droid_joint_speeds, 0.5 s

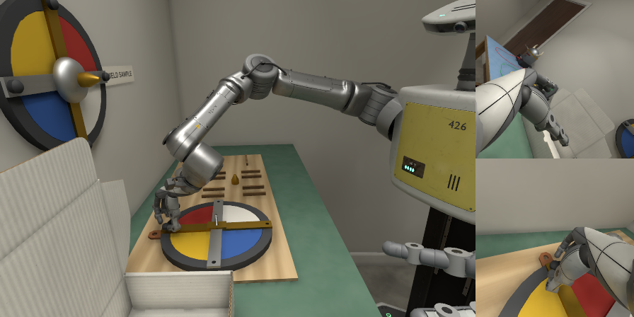R joints 103 40 -116 72 -103 66 -55, 773 -208 42, 23 9 -97, 47 -88 3, 18, tips 16 27 122, 18 74 123, 7 47 80, -11 43 71. L joints 5 29 26 144 -152 59 -81, 538 297 249, 81 -59 2, -58 -81 -9, 104, tips 9 10 133, 25 -112 135, 6 -113 135, -11 -113 131. Torso joints 651. Base. Camera 747 447 452, -26 -90 -34, -96 29 -4

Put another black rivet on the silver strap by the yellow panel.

[0.24, 0.23, -0.16, 0.44, -0.38, 0.04, 0.46, 0.83, 0.000, 0.000, 0.000, 0.000, 0.000, 0.000, 0.000, 0.000, 0.000, 0.000, 0.000, 0.000, 0.00, 0.00, 0.00, 0.00, 0.00, 0.00, 0.00, 0.00, 0.000, 0.000, 0.000, 0.000, 0.000, 0.000, 0.000, 0.000, 0.000, 0.000, 0.000, 0.000, 0.000, 0.000, 0.000, 0.000]
